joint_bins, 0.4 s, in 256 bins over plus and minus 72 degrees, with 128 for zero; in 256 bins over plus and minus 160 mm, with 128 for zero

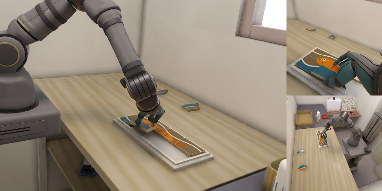R joints 16 43 -38 108 -98 -69 86, 415 -188 43, -5 48 -88, 100 3 -4, 30, tips 13 9 104, 13 66 105, 6 37 53. Torso joints 521. Base. Camera -73 -901 431, 52 79 -33, 85 -52 8

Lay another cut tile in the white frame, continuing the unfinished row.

128 129 129 129 130 128 126 46 128 128 128 128 128 128 128 128 128 128 128 128 128
